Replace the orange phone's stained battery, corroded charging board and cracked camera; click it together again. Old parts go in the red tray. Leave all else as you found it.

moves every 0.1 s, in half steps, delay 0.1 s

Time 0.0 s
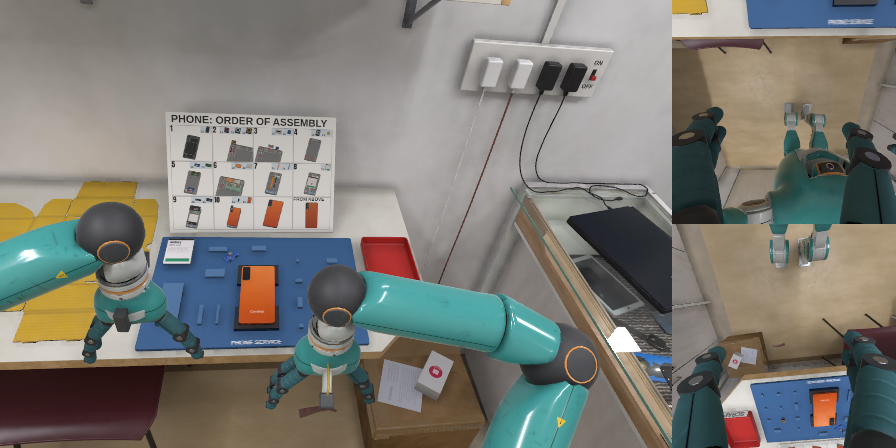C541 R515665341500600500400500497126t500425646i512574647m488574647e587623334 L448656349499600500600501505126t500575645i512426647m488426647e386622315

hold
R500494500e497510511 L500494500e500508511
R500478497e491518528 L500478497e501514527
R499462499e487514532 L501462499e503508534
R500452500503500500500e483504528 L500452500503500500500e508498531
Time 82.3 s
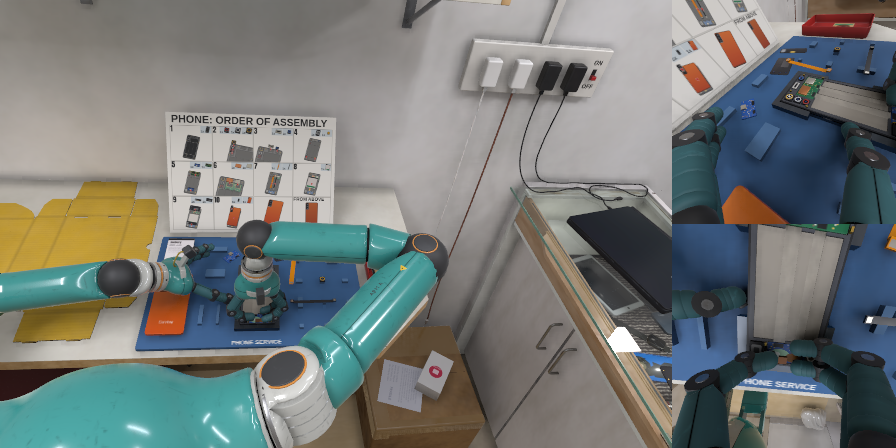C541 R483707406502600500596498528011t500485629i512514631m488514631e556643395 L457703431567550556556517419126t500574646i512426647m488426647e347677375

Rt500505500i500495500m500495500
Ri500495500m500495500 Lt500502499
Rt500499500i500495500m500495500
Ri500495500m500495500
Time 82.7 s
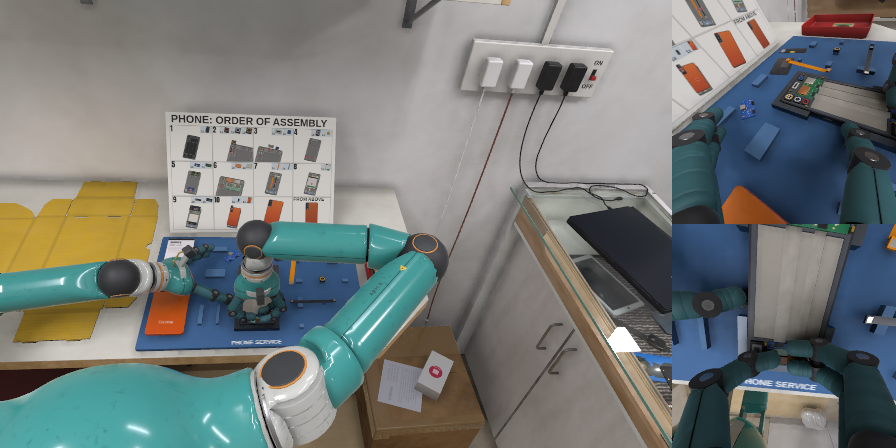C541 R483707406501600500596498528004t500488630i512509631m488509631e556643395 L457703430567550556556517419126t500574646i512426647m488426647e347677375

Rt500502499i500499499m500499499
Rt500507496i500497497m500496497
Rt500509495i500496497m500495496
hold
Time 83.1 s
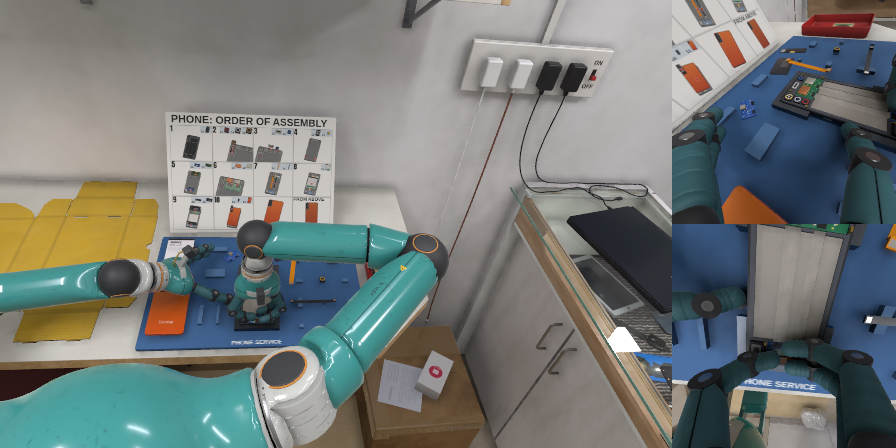C541 R483707406501600500596498528001t500488629i512505629m488508631e556643395 L457703430567550556556517419126t500574646i512426647m488426647e347677375

Rt500509495i500496498m500492495
Rt500510494m500490494
R504498501t500511493i500497498 Lt500501500
R504494501m500489494
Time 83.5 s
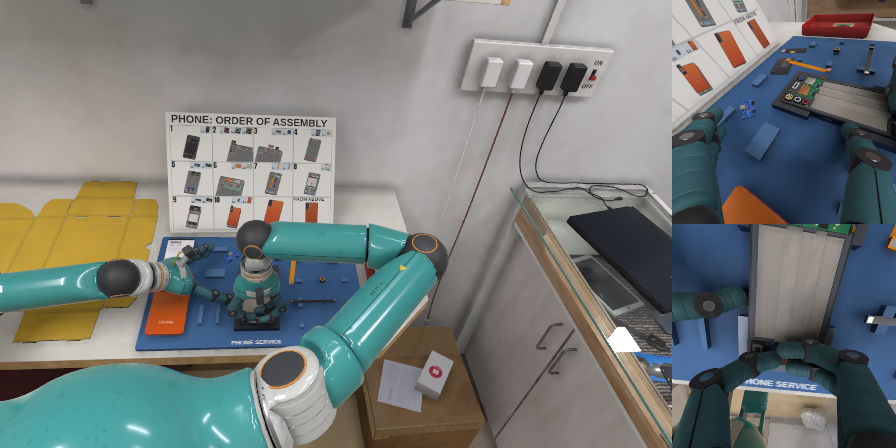C541 R482707406501600500596498528000t500489630i512501627m488509631e556643395 L457703431567550556556517419126t500574646i512426647m488426647e347677375

R504492501t500512493i500497499m500487493
R504492501
R504488501m500486492
R501482501
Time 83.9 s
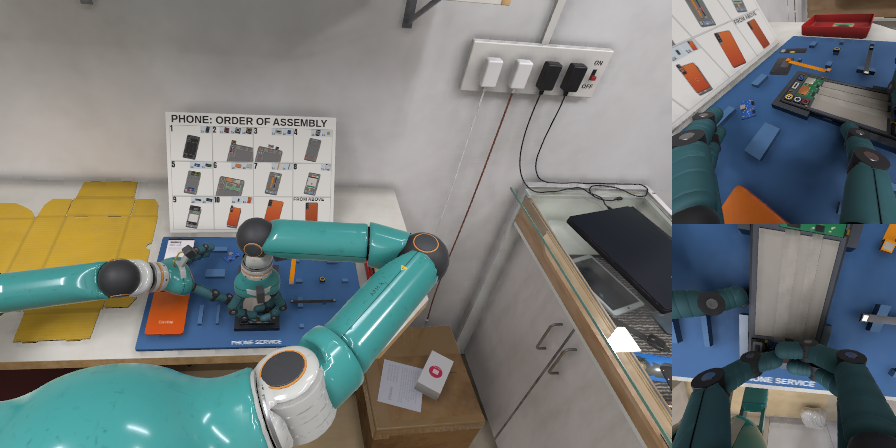C541 R483705406502600500596498528000t500491629i512500627m488510633e556642394 L457703430567550556556517419126t500574646i512426647m488426647e347677375

R501476501i500497498m500484490 Lt500502499
R501476501
R503486500
hold
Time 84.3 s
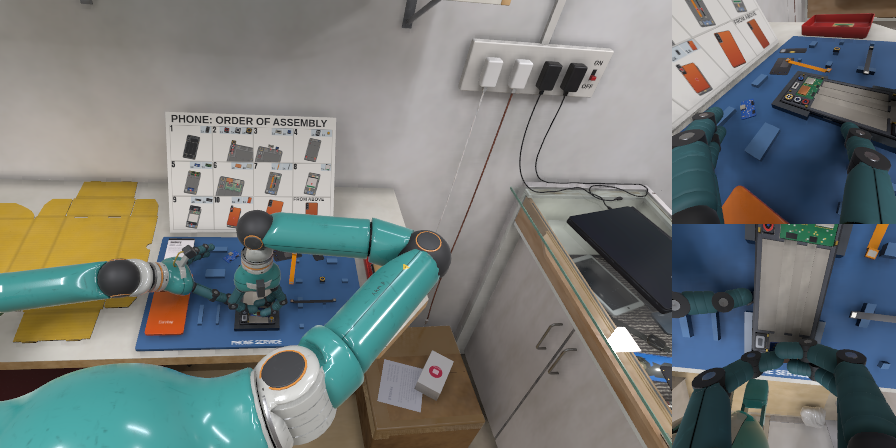C541 R483700406501600500596499528000t500491629i512500627m488510633e556640394 L457703430567550556556517419126t500574646i512426647m488426647e347677375

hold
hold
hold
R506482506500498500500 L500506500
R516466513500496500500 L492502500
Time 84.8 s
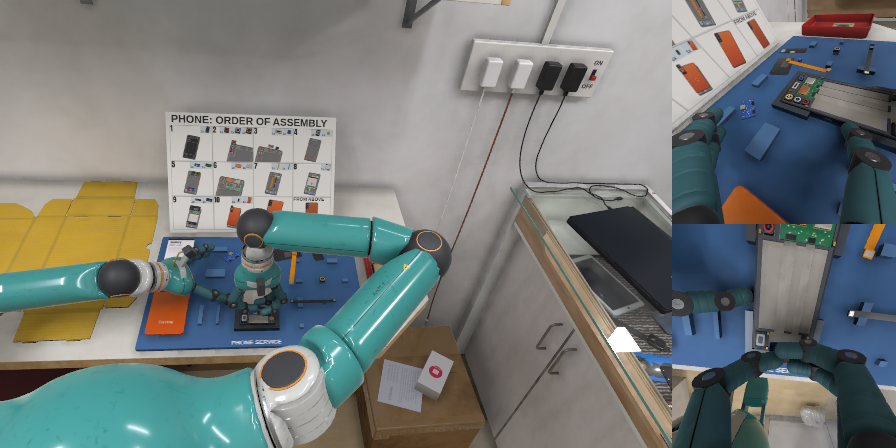C541 R483698406502600500596498528000t500491629i512500627m488510633e556639393 L457703430566550556556517419126t500574646i512426647m488426647e347677375

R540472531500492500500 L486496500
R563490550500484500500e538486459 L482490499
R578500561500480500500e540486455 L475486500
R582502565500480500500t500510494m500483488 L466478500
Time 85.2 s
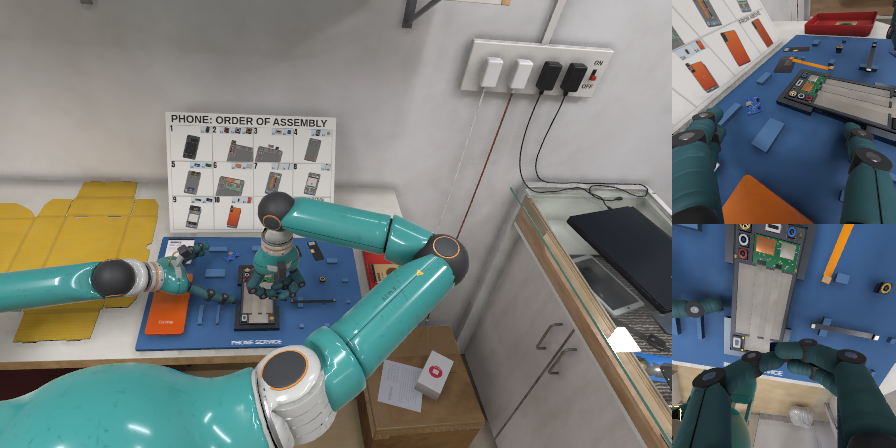C541 R493695414501600500593499537000t500492629i512500627m488510634e561637388 L454702430565550557557518420126t500575645i512426647m488426647e345676374

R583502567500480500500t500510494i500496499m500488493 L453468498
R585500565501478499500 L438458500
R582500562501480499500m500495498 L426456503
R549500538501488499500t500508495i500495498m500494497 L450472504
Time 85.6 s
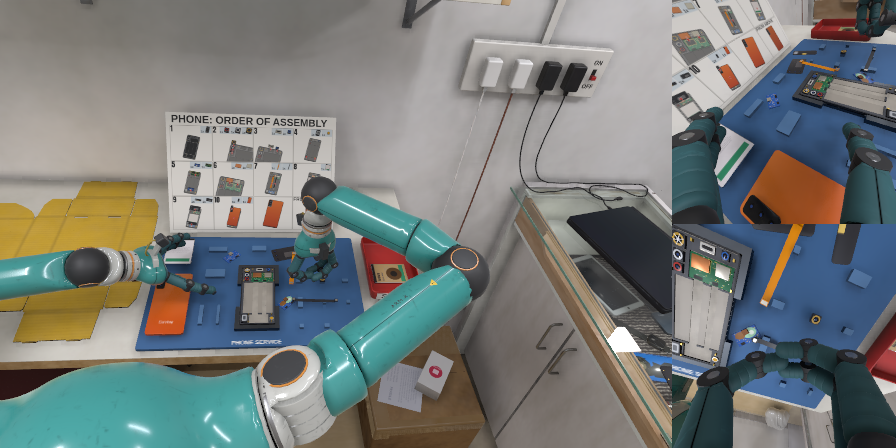C541 R512695428501600500586499550000t500496627i512501627m488501628e568635380 L442694430565550558557518420126t500575645i512426647m488426647e336669370

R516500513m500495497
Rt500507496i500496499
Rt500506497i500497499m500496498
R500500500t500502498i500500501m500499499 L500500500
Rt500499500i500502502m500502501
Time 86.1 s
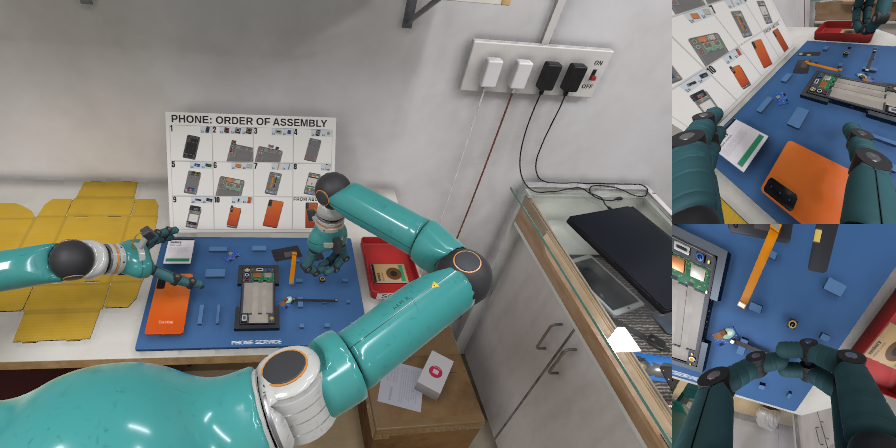C541 R517695432501600501585499553000t500495628i512501628m488502629e569635379 L438692431565550557557518420126t500575645i512426647m488426647e332664367

Rt500498500i500503502m500502501
Rm500501500
Rt500501500
R496500499500498500500
R483504491500488500500t500499500i500503501m500502500
R466508486500476500500t500494501i500507501m500507501
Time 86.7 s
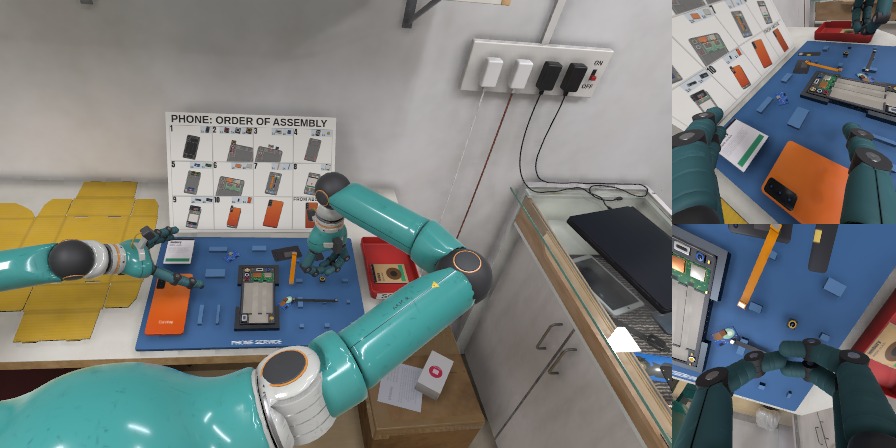C541 R516695431501600501584499555000t500494629i512504630m488504630e568636379 L438692431565550557557518420126t500575645i512426647m488426647e332664367

R448512479500462500500t500491501i500510501m500510501
R435514472500452500500t500493500
R435518472500454500500m500505500
R442520476499460501500
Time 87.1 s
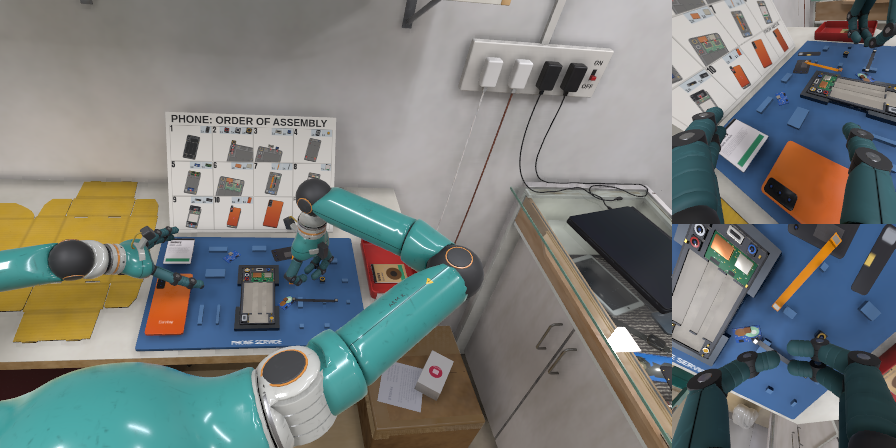C541 R504698426501600501563498577010t500486630i512513631m488513631e564639385 L438692431565550557557518420126t500575645i512426647m488426647e332664367

R458522483499476501500
R473520487
R487514493
hold
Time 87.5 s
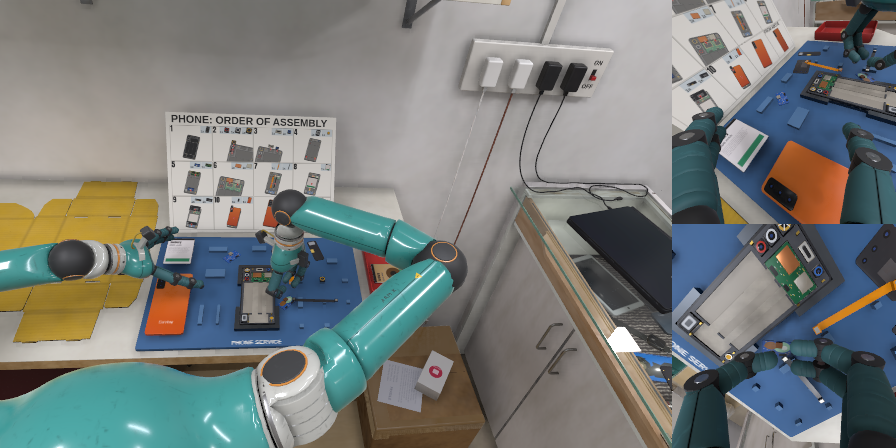C541 R495702423501600501551499586012t500485629i512514631m488514631e561641389 L438692431565550557557518420126t500575645i512426647m488426647e332664367

R500500500
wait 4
R499498501
hold
hold
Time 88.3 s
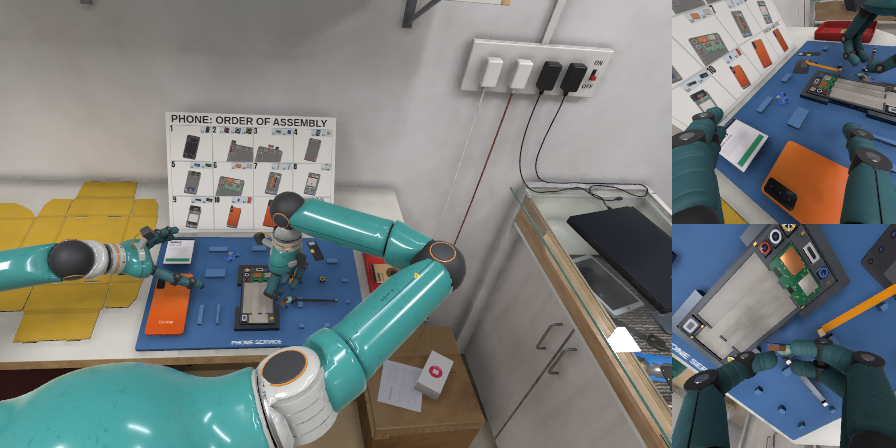C541 R495702423501600501552499586012t500485629i512514631m488514631e561641389 L438692431565550557557518420126t500575645i512426647m488426647e332664367

hold
R500514500
R500526500499502499500
R500528500
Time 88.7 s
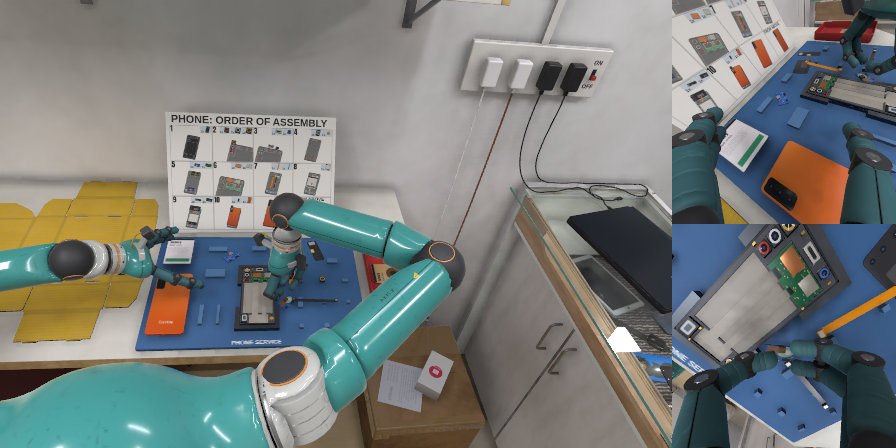C541 R495704423501600500552499585012t500485629i512514631m488514631e561642389 L438692431565550557557518420126t500575645i512426647m488426647e332664367

R499522501
R500516500
R500510500
R500506500
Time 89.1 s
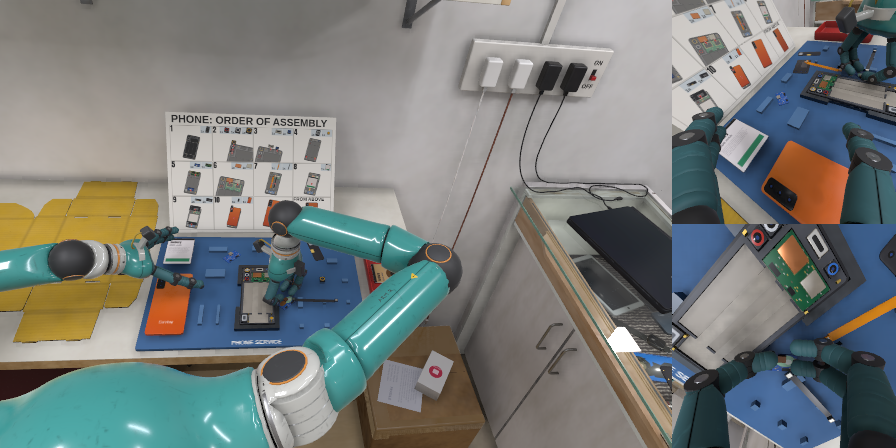C541 R495708423501600500553499585011t500485629i512514631m488514631e561644390 L438692431565550557557518420126t500575645i512426647m488426647e332664367

Rt500504501i500495500m500496500
Rt500505501m500495500
Ri500495500m500495500
Rt500504501i500494500m500495500
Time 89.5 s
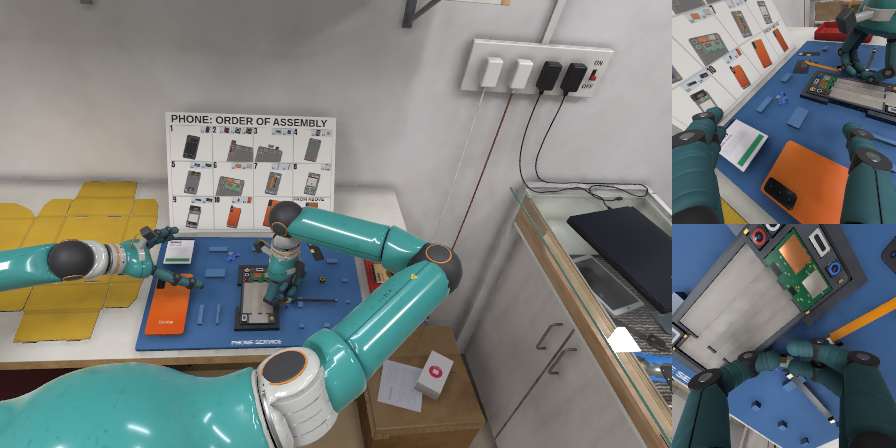C541 R495708423501600500552500585004t500489629i512510631m488510631e561644390 L438692431565550557557518420126t500575645i512426647m488426647e332664367

Rt500504500i500495500m500495500
Rt500504500m500495500
Rt500500499i500499499m500499499
Rt500502499i500497499m500498499
Rt500504498i500496498m500497498
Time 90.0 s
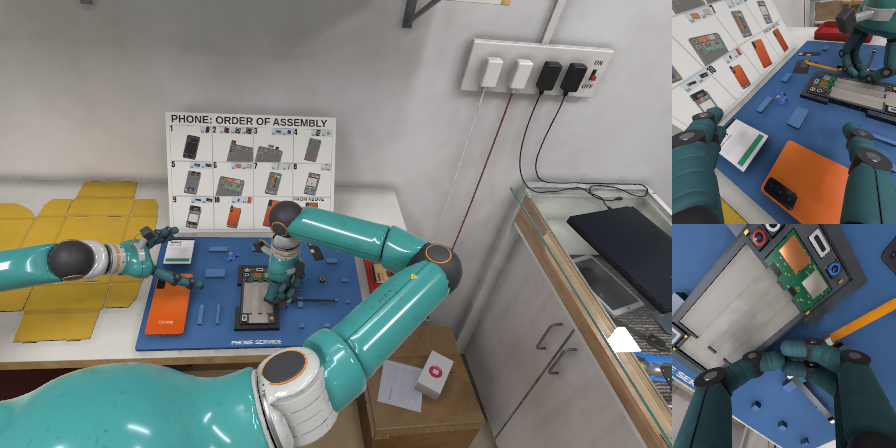C541 R495708423501600500552500585000t500492629i512505630m488505630e561644390 L438692431565550557557518420126t500575645i512426647m488426647e332664367

R501498501t500505498i500495498m500496498
R500490500
R500482500t500500501i500499500m500500501
R500476500i500501500m500500501
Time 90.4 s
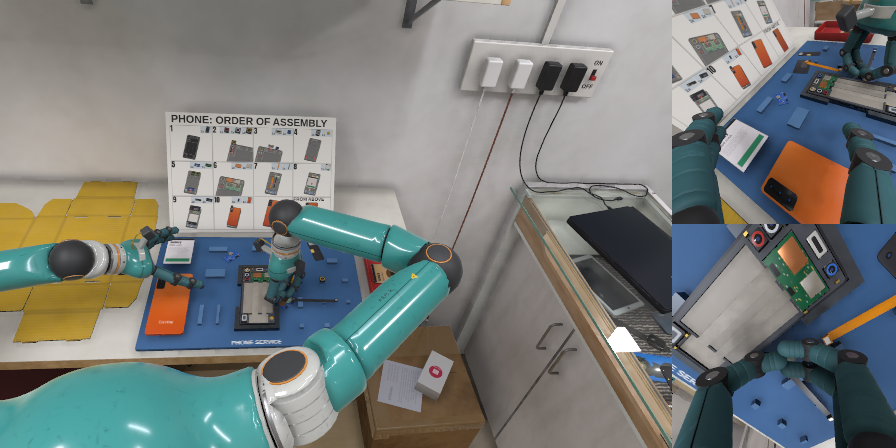C541 R495706423501600500553499585000t500494628i512502630m488503630e561643390 L438692431565550557557518420126t500575645i512426647m488426647e332664367

R500474500i500500499e499482499
R500478500t500501499i500500499m500499499
R500486500
Ri500499500
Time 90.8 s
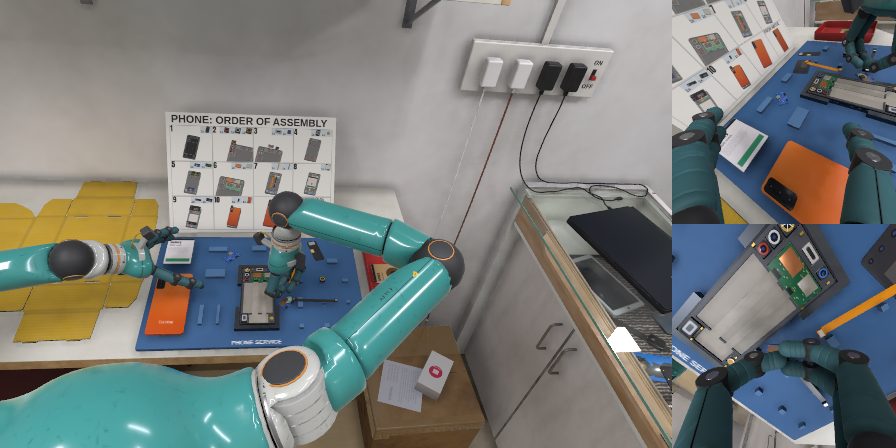C541 R495702423501600500553499585000t500494629i512503630m488504630e561641389 L438692431565550557557518420126t500575645i512426647m488426647e332664367

hold
Rt500501500
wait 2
Rt500500499i500500499m500501500
Rt500496500i500505500m500505500
Rt500492501i500510500m500509500
Rt500491501i500511501m500510501
hold
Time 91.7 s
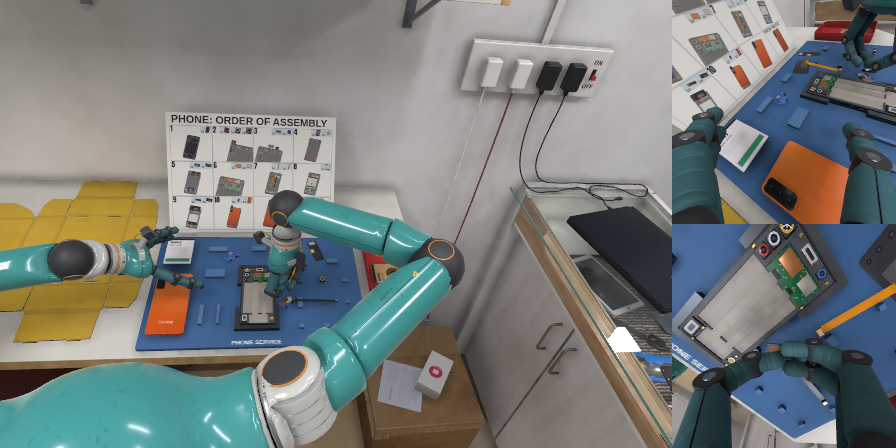C541 R495702423501600500553499585004t500488629i512510630m488509630e561641389 L438692431565550557557518420126t500575645i512426647m488426647e332664367

hold
Ri500501500
hold
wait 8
R501500499503498500500t500501500i500499500m500499500
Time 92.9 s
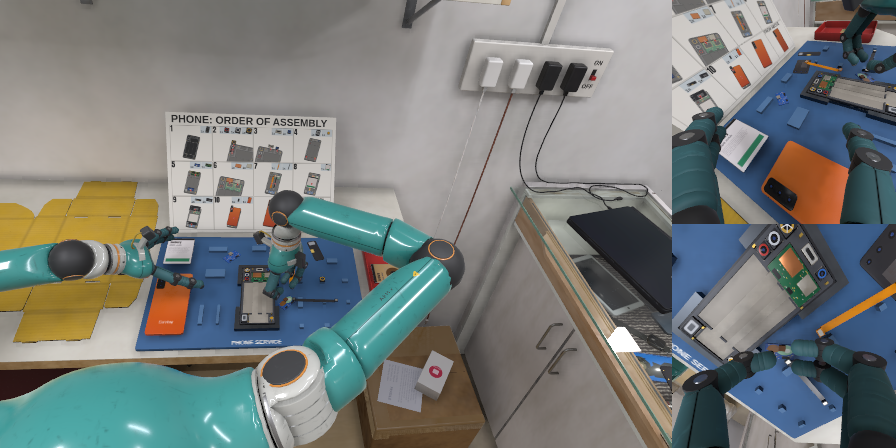C541 R495702423501600500553499585014t500484629i512515631m488515631e561641389 L438692431565550557557518420126t500575645i512426647m488426647e332664367

R501502499
R501502499500498500500
hold
hold
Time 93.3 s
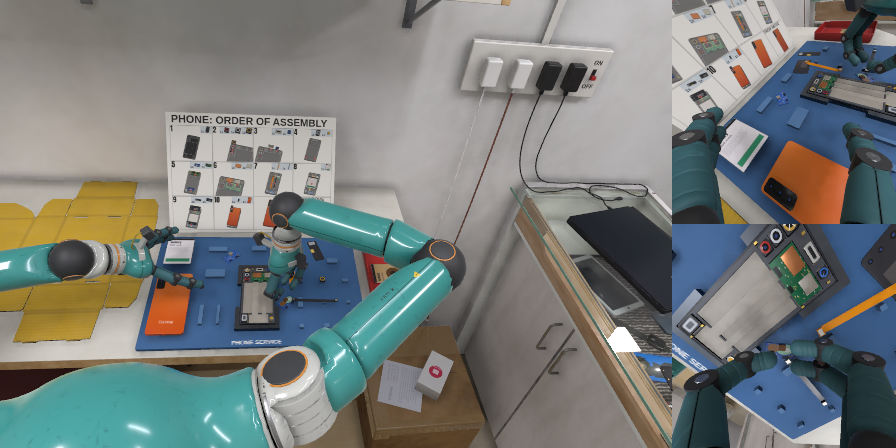C541 R495702423501600501551499586012t500485629i512514631m488514631e561641389 L438692431565550557557518420126t500575645i512426647m488426647e332664367

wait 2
R499514501
R499526501
R500526500
R501522499500498500500
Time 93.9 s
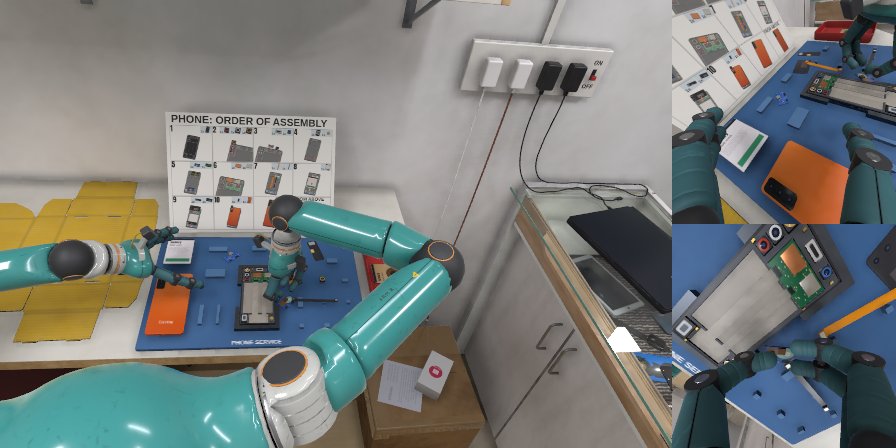C541 R495705423501600501551499586012t500485629i512514631m488514631e561642389 L438692431565550557557518420126t500575645i512426647m488426647e332664367

R500518500
R500512500
R500508500
hold
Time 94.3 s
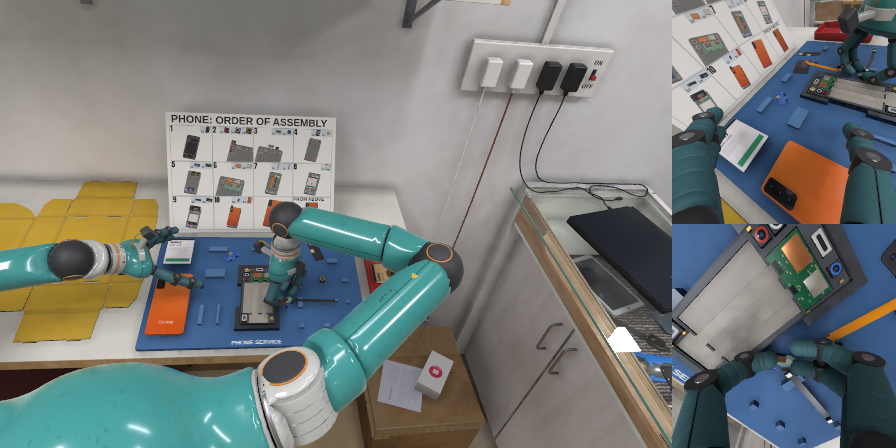C541 R495708423501600501550499586012t500485629i512514631m488514631e561643389 L438692431565550557557518420126t500575645i512426647m488426647e332664367

Rt500503501i500495500m500495500
R501506501t500504501
Rt500504501i500495500m500494500
Rt500504501i500495500m500494500
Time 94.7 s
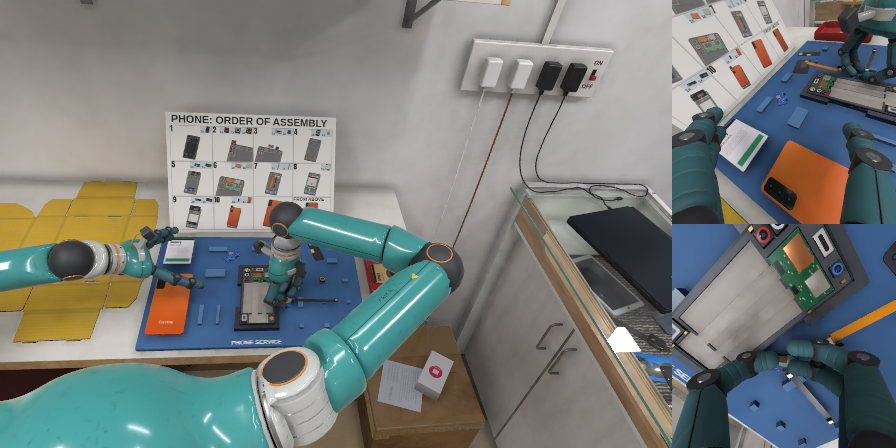C541 R495708423501600500550499586006t500487629i512510631m488510631e561643389 L438692431565550557557518420126t500575645i512426647m488426647e332664367

Rt500504500i500495500m500495500
Rt500505500i500496500
Rt500505500
Rt500500499i500499499m500499499
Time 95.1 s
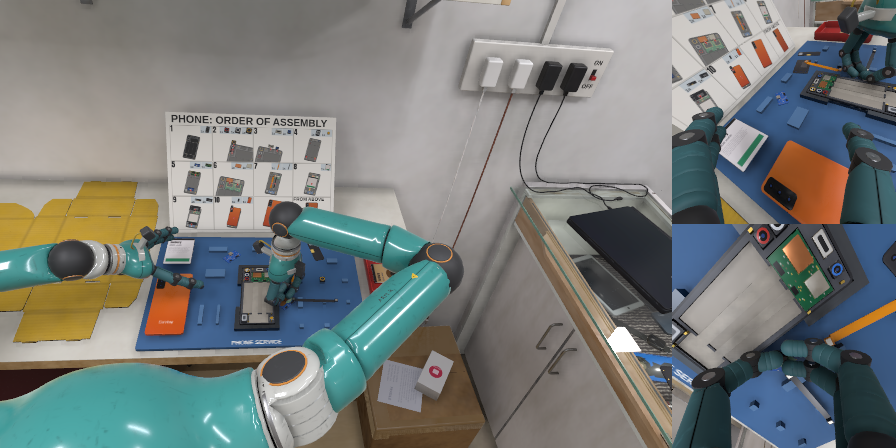C541 R495708423501600501550499586000t500492630i512505631m488504631e561643389 L438692431565550557557518420126t500575645i512426647m488426647e332664367

Rt500501499i500497499m500498499
R503500500t500503498i500496498m500496498
R501492499t500504498i500496498m500496498
R500482500i500497498
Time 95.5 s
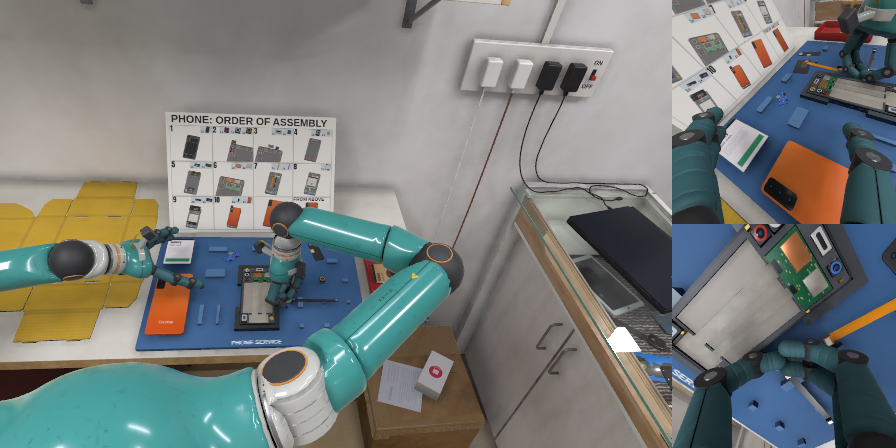C541 R496708423501600501550499586000t500493628i512503630m488503630e561643389 L438692431565550557557518420126t500575645i512426647m488426647e332664367

R500476500t500500501i500500499m500500499
R500476500i500501500m500501500
R500476500i500500501m500500499
R500484500i500499500m500499500
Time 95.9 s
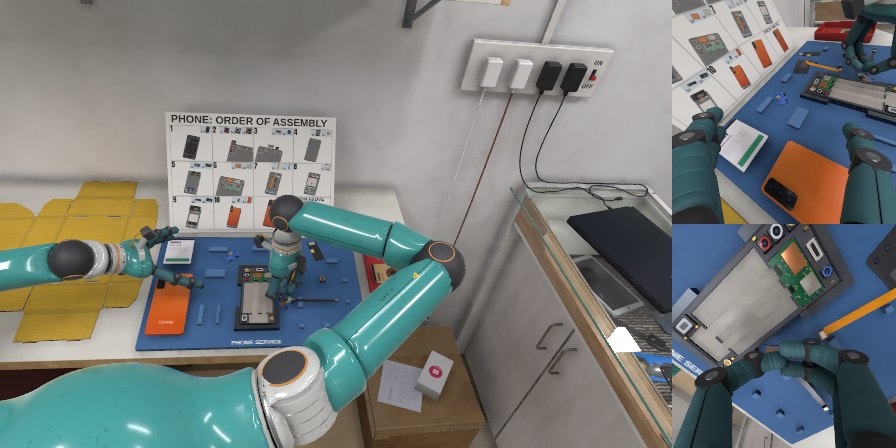C541 R495703423501600501550499586000t500493629i512503630m488503630e561642389 L438692431565550557557518420126t500575645i512426647m488426647e332664367

hold
Rt500500499
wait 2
Ri500501500m500501500
Rt500497501i500505500m500505500
Rt500493501i500510500m500510500
Rt500492501i500511500m500511500
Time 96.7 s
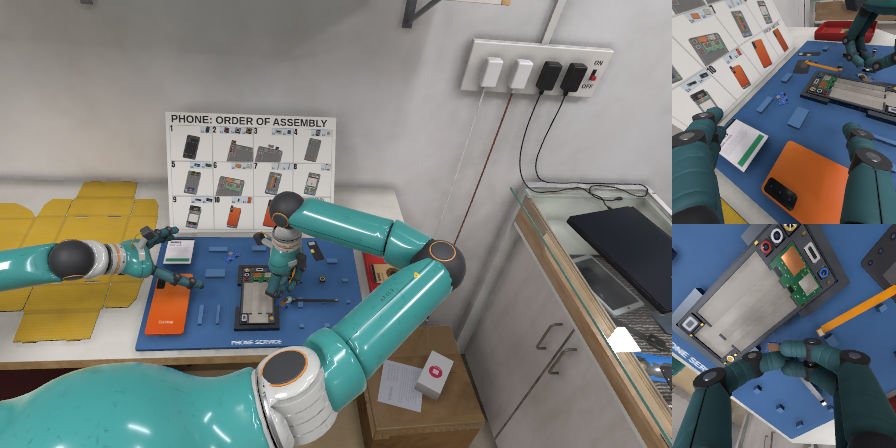C541 R496702423501600501550499586000t500491629i512506630m488506630e561641389 L438692431565550557557518420126t500575645i512426647m488426647e332664367

hold
Rt500497500
hold
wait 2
R500498500
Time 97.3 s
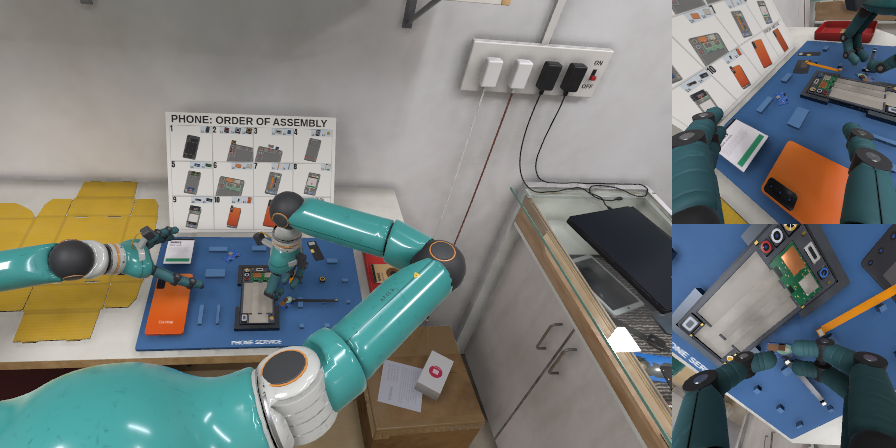C541 R495702423501600501550499586014t500484629i512515630m488515630e561641389 L438692431565550557557518420126t500575645i512426647m488426647e332664367

hold
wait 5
R499502501t500501500i500499500m500499500
R499504501
hold
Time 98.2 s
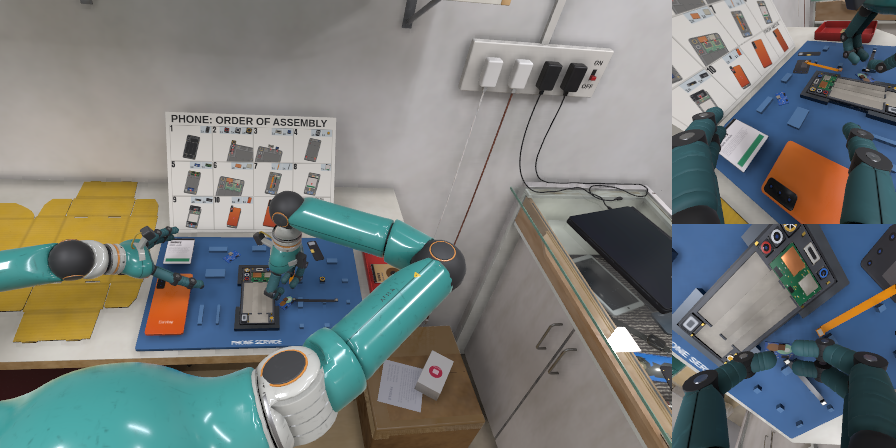C541 R495702423501600501550499586013t500484629i512515630m488515630e561641389 L438692431565550557557518420126t500575645i512426647m488426647e332664367

hold
hold
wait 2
R500514500
R501526499499502501500
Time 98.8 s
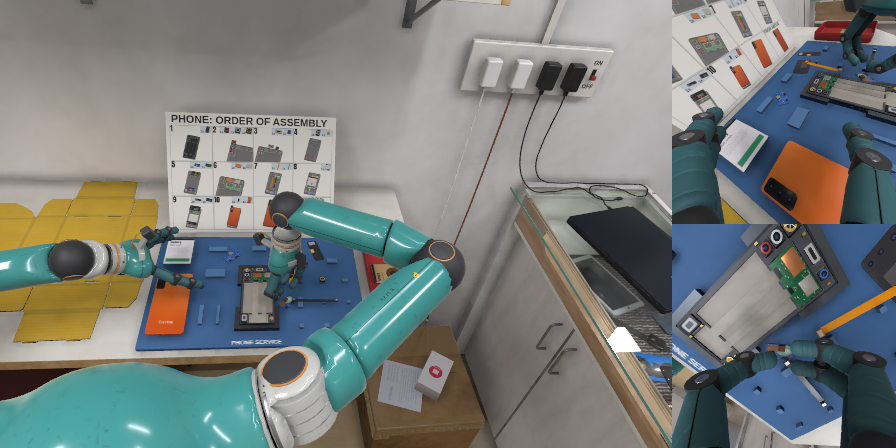C541 R495703423501600501550499586012t500485629i512514630m488514630e561642389 L438692431565550557557518420126t500575645i512426647m488426647e332664367

R501526499
R500520500
R500516500
R500512500
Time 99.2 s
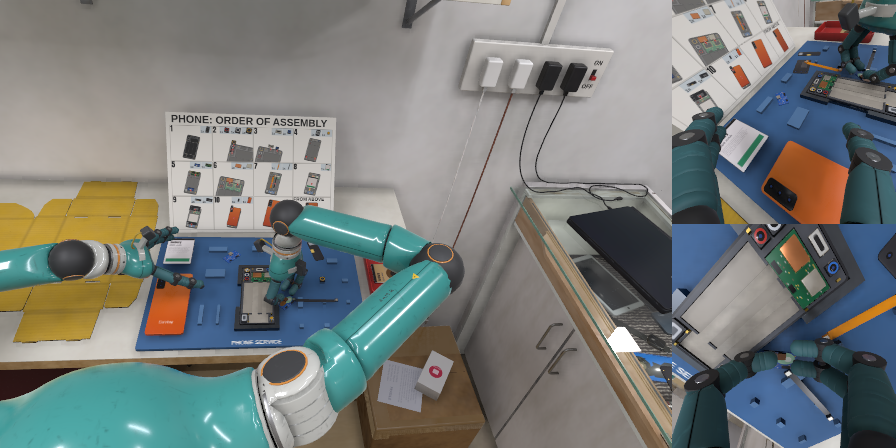C541 R495708423501600500551500586012t500485629i512514630m488514630e561643389 L438692431565550557557518420126t500575645i512426647m488426647e332664367

R500506500
R500506500
hold
Rt500503501i500496500m500496500
Rt500504501m500495500
Ri500495500
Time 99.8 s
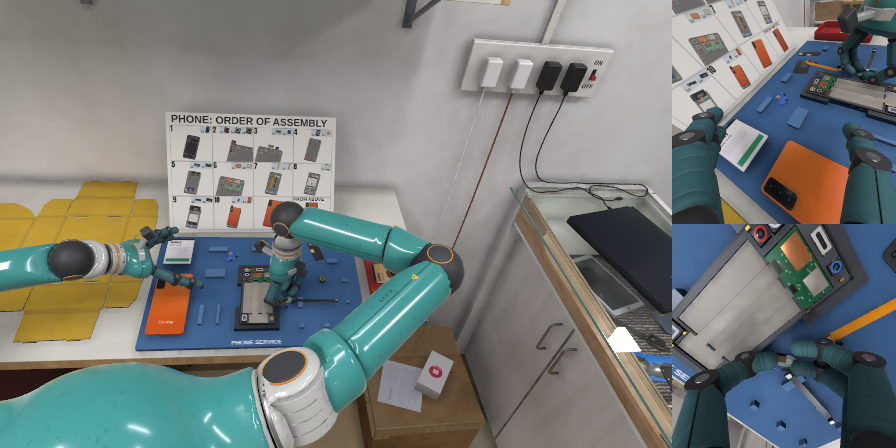C541 R495708423500600500551500586009t500486629i512513630m488513630e561644389 L438692431565550557557518420126t500575645i512426647m488426647e332664367

Rt500504500i500495500m500495500
Rt500504500i500495500m500495500
Rt500505500i500495500m500495500
hold
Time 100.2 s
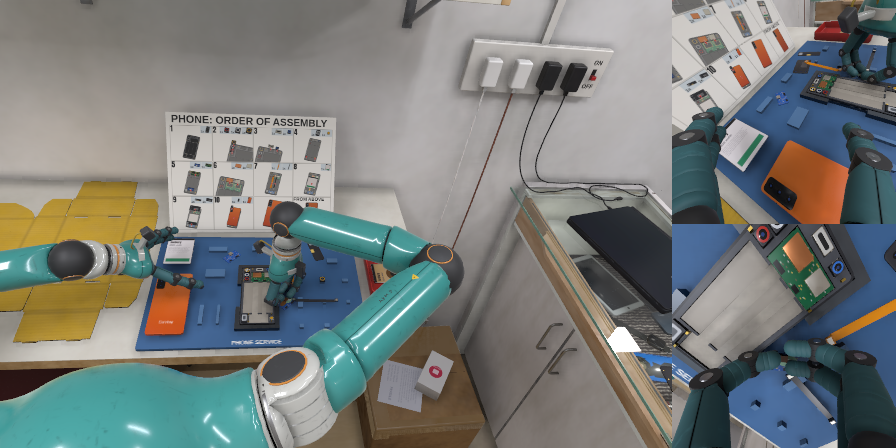C541 R495708423500600500551500586002t500489630i512508630m488507630e561644389 L438692431565550557557518420126t500575645i512426647m488426647e332664367

Rt500505500
Rt500501499
R501500501t500503498i500497499m500497499
R500492500t500504497i500495498m500495498
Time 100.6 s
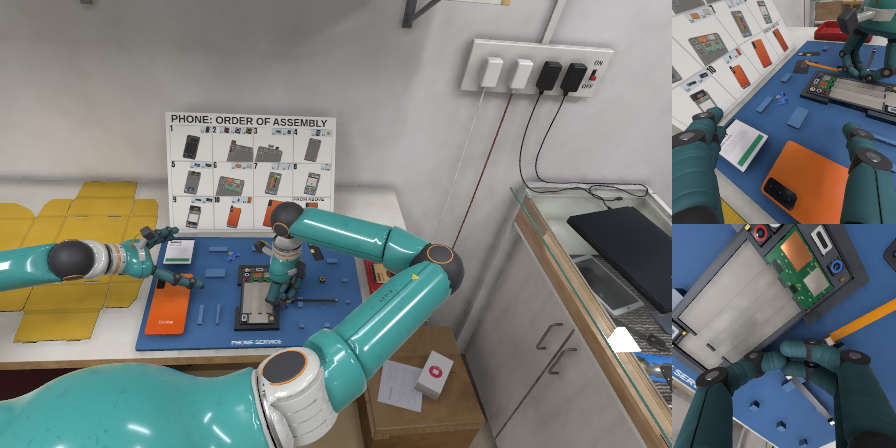C541 R495709423500600500551500586000t500493629i512505630m488505630e561644389 L438692431565550557557518420126t500575645i512426647m488426647e332664367

R500482500i500496498
R500476500t500501500i500499500m500499500
R500474500
R500476500
